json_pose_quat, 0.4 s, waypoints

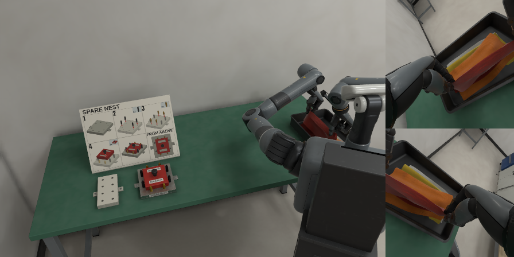R 463 42 932, -17 26 -95, 58 -75 -31, 0, tips 15 33 124, 23 46 123, 6 44 66, -13 42 59. L 614 166 929, -21 24 -95, -59 75 31, 0, tips 13 -41 124, 24 -52 125, 6 -45 63, -14 -43 56. Base. Camera -802 129 1778, 73 36 -58, 41 -91 -6
{"right": {"position": [0.463, 0.042, 0.932], "rotation": [0.152, -0.936, -0.316, 0.038], "gripper": 0.000, "thumb": [0.015, 0.033, 0.124], "index": [0.023, 0.046, 0.123], "middle": [0.006, 0.044, 0.066], "ring": [-0.013, 0.042, 0.059]}, "left": {"position": [0.614, 0.166, 0.929], "rotation": [0.060, 0.325, -0.932, -0.148], "gripper": 0.000, "thumb": [0.013, -0.041, 0.124], "index": [0.024, -0.052, 0.125], "middle": [0.006, -0.045, 0.063], "ring": [-0.014, -0.043, 0.056]}, "base": [0.000, 0.000, 0.000]}

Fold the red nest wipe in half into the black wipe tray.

{"right": {"position": [0.471, 0.031, 0.927], "rotation": [0.148, -0.936, -0.316, 0.040], "gripper": 0.001, "thumb": [0.017, 0.044, 0.121], "index": [0.022, 0.042, 0.122]}, "left": {"position": [0.621, 0.157, 0.924], "rotation": [0.058, 0.325, -0.933, -0.143], "thumb": [0.018, -0.055, 0.118], "index": [0.022, -0.037, 0.119], "middle": [0.006, -0.044, 0.064], "ring": [-0.013, -0.042, 0.056]}}
